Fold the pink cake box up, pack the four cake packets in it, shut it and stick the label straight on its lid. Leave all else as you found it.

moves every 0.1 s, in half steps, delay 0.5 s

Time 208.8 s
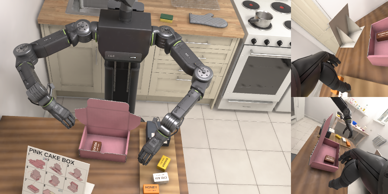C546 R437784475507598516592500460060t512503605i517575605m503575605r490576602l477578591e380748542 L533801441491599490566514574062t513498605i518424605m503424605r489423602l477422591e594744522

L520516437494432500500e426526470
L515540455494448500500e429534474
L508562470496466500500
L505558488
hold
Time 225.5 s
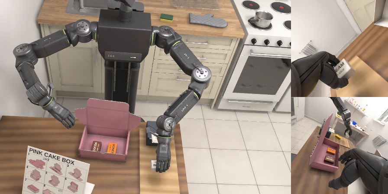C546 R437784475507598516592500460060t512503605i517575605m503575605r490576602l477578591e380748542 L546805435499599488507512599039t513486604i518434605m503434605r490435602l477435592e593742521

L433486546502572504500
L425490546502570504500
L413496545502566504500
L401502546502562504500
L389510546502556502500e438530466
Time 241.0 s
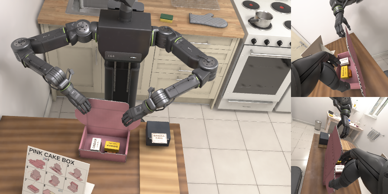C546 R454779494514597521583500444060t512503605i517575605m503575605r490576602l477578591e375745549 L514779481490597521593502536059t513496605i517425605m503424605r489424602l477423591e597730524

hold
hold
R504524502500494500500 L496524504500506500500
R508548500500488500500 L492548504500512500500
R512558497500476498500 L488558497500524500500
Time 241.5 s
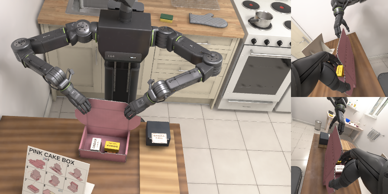C546 R454779494514597521583500444060t512503605i517575605m503575605r490576602l477578591e375746549 L514779490489597523590500544060t513497604i517425605m503424605r489424602l477422591e603727529

R513546491500466498500 L488548491500534502500
R513528487502454498500 L489528487502546502500
R511512483504446500500e541520442 L489512485504554502500
R513502483504442498500e546506435 L487502483506558502500
R515500481506440498500e550488427 L483500483506560500500
R523498477508444498500e557482423 L475500481508556500500
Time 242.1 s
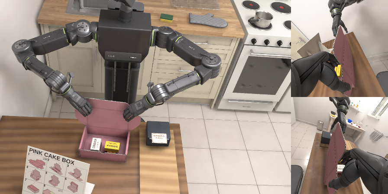C546 R455784494513597522586500449060t512503605i517575605m503575605r490576602l477578591e376748547 L513784490490597524592499538060t513497604i517425605m503424605r489424602l477423591e601730527

R534498474508454500500i501501500e561478423 L465498480508546500500t498498500i501499500
R546498473508476500500t497504500e556480435 L453498479508524500500t496496500
R554498473506502500500i502502500e541480454 L445498483506498500500i502498500
R551496479502528500500t496507500e517476477 L447498487504472500500t495494501i502497500
R541496484502546500500t496505501i502504500m500502500r500502500l500502499e496482500 L459498490502454500500t495496501i502495500m500498500r500498500l500498499
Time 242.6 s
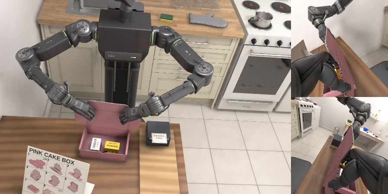C546 R457788491505596529598500482061t514501604i517575605m503575605r490576602l477578591e384751537 L511788487499596529600500504061t514499604i517425605m503424605r489424602l477423591e592737519

R517496485502558498500t496506501i500503500e479486517 L483498487502442500500t496494501
R493498482506566496500t498507501m500502500r500502500e466492532 L507498482506434500500t498491501i500499500
R473500480508570496500t499510501i499500500 L527500478508430502500t499489501i499501500
R463502482510570495500t500511501l500499500 L535500476510430505500t500489501
R461502486510570493500t501511501 L539502480512430507500t501490501e558482533
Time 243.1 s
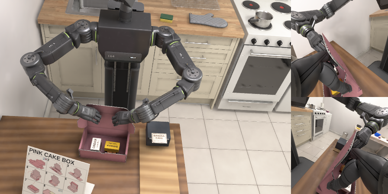C546 R464788485501594534600500495064t514498604i518575605m503575605r490576602l477578591e392747526 L503788483503594534599500490064t514502604i518425605m503424605r489424602l477423591e579738513

R463500490511570491500t502509501l500499501 L537500484512432509500t502492501
R464500496509570488500t502506500l500499501 L537500492511432511500
R466500500509568486500t502504500 L536500496511432511500t502496500
R466502504509568486500t502501500l500501500 L538502500511432513500t502498500
R464502506509566484500t501499500e464482560 L538504502511432513500t501500500
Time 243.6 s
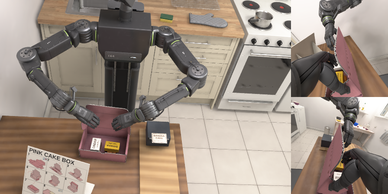C546 R464788481517592534589500454065t510500604i518578605m503577605r490578602l477579590e386744532 L503788479488592536595500533065t510500604i518422605m503422605r489422602l477423591e587736516

R463502510509566484500t501498500 L538504504509434515500t501502500
R463502512507566482500t500496500 L540502506509434517500t500504500e532458534
R463504516507566480500t500495500 L537502512509436521500t500505500e540492540
R463504520505564478500t499499500i500497500m500497500r500497500l500498501 L537502518509438523500t500501500i500503500m500503500r500502500l500501501e551542551
R462502534503554478500t500505500i500498500m500499500 L542502531507446522500t500496500i500502500m500501500r500503500
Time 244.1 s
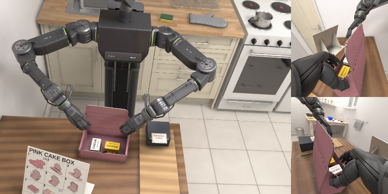C546 R457788480539588526557499418058t513507605i518578605m503577605r490578602l477578591e377743544 L509789476465588532569501573058t512493605i518422605m503422605r489422602l477423591e598731524

R461502552503542478500t500516500i500493501m500496500 L550502543505456522500t500483499i500508501m500504500
R458502572501528478500t500501500i500499500m500499500 L559502562503468522500t500501500i500501500m500501500
R457504582501518480500t500496500 L558502573503480520500t500504500
R468502566 L543502561
R482502539500504492500 L524502537
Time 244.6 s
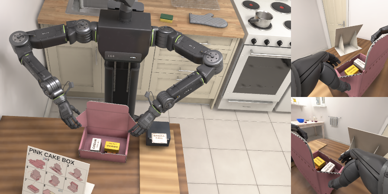C546 R449789481558581508514499401062t513502605i518577605m503577605r490577602l477578591e371740556 L516789477444581517529501596062t513497605i518423605m503423605r489422602l477422591e606727532

hold
hold
R500500500
L500498502
hold
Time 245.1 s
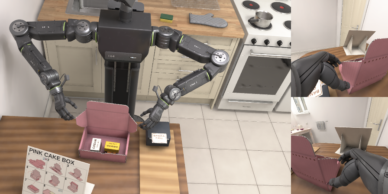C546 R441789493569572495493500400056t513506605i518575605m503575605r490575602l477577591e367736574 L526789487431572505507500600056t513495605i518426605m503425605r489425602l477423591e618738550

hold
R500500504
hold
hold
R502498504
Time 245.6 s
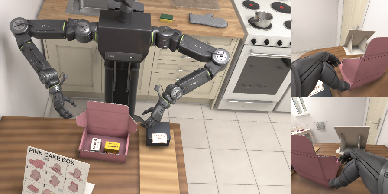C546 R441790495570571495492500400057t513505605i518575605m503575605r490575602l477577591e367735576 L527790489430571505507500600057t513495605i518425605m503425605r489425602l477423591e619738551

hold
hold
hold
R516502509500510500500 L487502513500490500500
R531504512500520500500 L475504523500480500500
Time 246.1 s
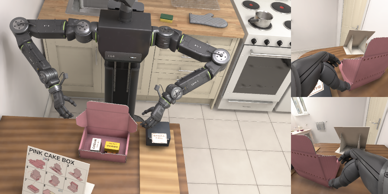C546 R441790495570571495492500400057t513505605i518575605m503575605r490575602l477577591e367735576 L527790489430571505507500600057t513495605i518425605m503425605r489425602l477423591e619738551

R542502508500524500500 L465504524500472500500
R544500499498524500500 L461502516498474502500
R543500486 L460500500498480502500
R541500476i500499500m500499500 L461500484m500501500r500501500
R542500474t500503500i500497500 L459500476t500498500i500503500
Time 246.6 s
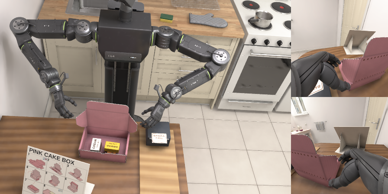C546 R442790496570571494490501400058t513505605i518575605m503575605r490575602l477577591e367735576 L526790490430571504505500600057t513495605i518425605m503425605r489425602l477423591e619738551

R543498476t500511500i500494500m500497500r500498500l500498501 L457500475t500490500i500506500m500503500r500502500l500502501e467508450
R549498483t501522498i500488500m500494500 L451500483t501478497i500512499m500507499
R553498487t501523496i500486499m500492499r500493500l500493500 L447498489t502469493i500517498m500510498
R554500493t503531490i500479497m500486498r500489500l500489500 L444500497t500508500i500496500m500499500
R552500497t503529487i500478495m500484497r500486500l500487500 L444500501t499508502i501500501m500501501r500502500l500502500
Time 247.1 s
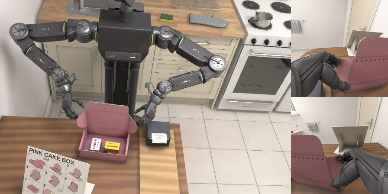C546 R450791494569571485478500402057t513505605i517574605m503574605r490575602l477577591e368738569 L519791490430571493491500600057t513495605i518426605m503425605r489425602l477423591e616746547

R540500500t502517493i500482496m500488498r500489500l500490500 L454498503i501501501m500504501r500508500l500507500
R526498502t501502501i500489498m500493500r500489500l500490500 L468500504i501502500m500505500r500510500l499510500
R516498503t500489505i501497500m500498501r500492500l500492500 L482500507i501499500m500505500r500505500l499503500
Rt500487505i501500500m500500501 L492500506t501490498i500504499m500501499r500506500l500505500
Rt501492503i500500501m500499501r500495500l500495500 L496498504t501481495i500511498m500503499
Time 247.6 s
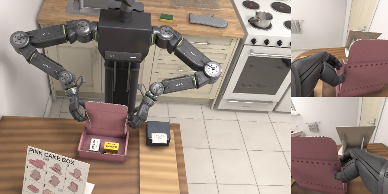C546 R459791490569571485478500402016t513532601i517560605m503562604r490566602l477566592e371743558 L509791487430571493490500600034t513479604i517434605m503431605r489427602l477425592e609748537

R506500502t501496502i500500501m500500501 Lt501481495
Rt500499501 L498498502t501487497i500508499
R504500502r500498500 L498498504t502498500i500504500m500502500r500504500l500504500
Rt499499500m500499500l500499500 L498498504t502503501
Lt502505502i500502501m500500501r500504500l500504500
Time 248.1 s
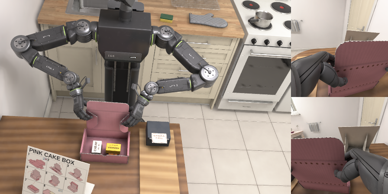C546 R464790490569571485478500402010t513531602i518553604m503554604r490553602l477554592e373745553 L503791487430571493490500600035t513482605i518433605m503437605r489435602l477434592e604751533

Rt500499500i500499500 Li500501500
Rt501503499i500498499 Lt500495499i500504499m500502500
R502498504t501506499 Lt501484494i500510497m500505498
Rm500499500 L498498504t502478491i500513497m500506498
Rt500506499i500496500 Li500512497
